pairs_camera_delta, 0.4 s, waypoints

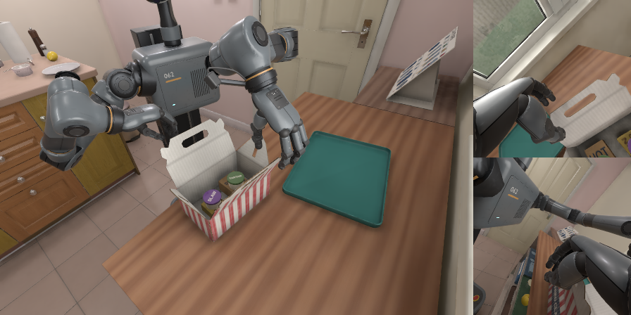R -205 -68 634, 32 50 80, 68 -71 18, 6, tips 17 36 124, 25 58 125, 6 58 125, -14 59 121. L 76 -12 488, 0 71 70, -69 -51 51, 58, tips 16 -9 124, 27 -84 125, 6 -84 124, -16 -84 121. Base. Camera 539, -5 -76 -65

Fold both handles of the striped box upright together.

R: position x=+32 y=-6 z=+3 rotation rx=-0.5 ry=-5.7 rz=-8.9 grip=+1 thumb thumb_x=+0 thumb_y=+0 thumb_z=+0 index index_x=+0 index_y=+0 index_z=+0 middle middle_x=+0 middle_y=+0 middle_z=+0 ring ring_x=+0 ring_y=+0 ring_z=+0 | L: position x=+2 y=+17 z=+15 rotation rx=+0.0 ry=-0.2 rz=+0.1 grip=+1 thumb thumb_x=+0 thumb_y=+0 thumb_z=+0 index index_x=+0 index_y=+0 index_z=+0 middle middle_x=+0 middle_y=+0 middle_z=+0 ring ring_x=+0 ring_y=+0 ring_z=+0 | base forward=+0 left=+0 turn_left=+0.0
